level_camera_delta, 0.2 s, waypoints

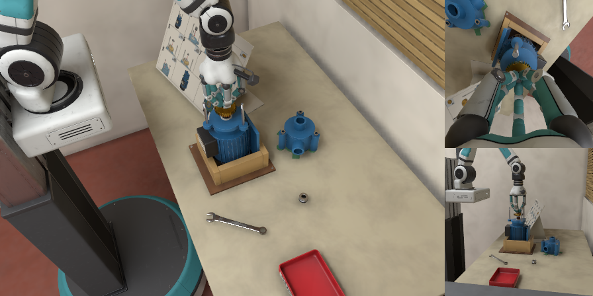R -53 716 725, 0 100 0, -100 0 8, 10, tips 0 -13 147, 12 -4 147, 8 10 147, -8 11 147, -13 -4 147. Base. Camera 973, -6 78 62, 100 8 0

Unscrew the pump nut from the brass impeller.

R500494499500514500490t500503498i495502498m497494497r506496497l504501498 B500500500
